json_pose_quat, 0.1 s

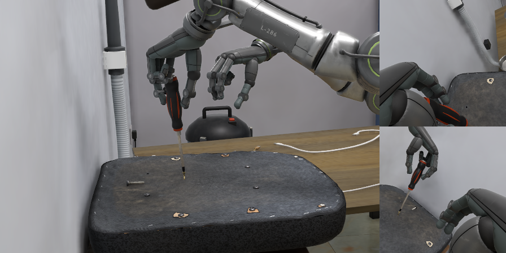R 829 -82 374, 27 41 -87, 70 54 47, 44, tips 18 24 148, 28 86 149, 8 86 149, -12 48 79, -26 47 71. L 914 172 424, 10 -1 -99, -81 58 -9, 34, tips 18 -30 148, 28 -82 149, 7 -82 150, -12 -48 78, -26 -46 70. Camera 677 1450 672, 16 -96 -23, -99 -15 -4
{"right": {"position": [0.829, -0.082, 0.374], "rotation": [0.035, 0.411, 0.876, 0.251], "gripper": 0.044, "thumb": [0.018, 0.024, 0.148], "index": [0.028, 0.086, 0.149], "middle": [0.008, 0.086, 0.149], "ring": [-0.012, 0.048, 0.079], "little": [-0.026, 0.047, 0.071]}, "left": {"position": [0.914, 0.172, 0.424], "rotation": [0.042, -0.460, 0.887, -0.027], "gripper": 0.034, "thumb": [0.018, -0.030, 0.148], "index": [0.028, -0.082, 0.149], "middle": [0.007, -0.082, 0.150], "ring": [-0.012, -0.048, 0.078], "little": [-0.026, -0.046, 0.070]}}

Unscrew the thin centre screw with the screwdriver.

{"right": {"middle": [0.008, 0.087, 0.148], "ring": [-0.012, 0.048, 0.078], "little": [-0.025, 0.047, 0.071]}, "left": {"rotation": [0.042, -0.460, 0.886, -0.028], "gripper": 0.029, "thumb": [0.018, -0.033, 0.148], "index": [0.029, -0.079, 0.149], "middle": [0.007, -0.076, 0.149], "little": [-0.025, -0.047, 0.070]}}
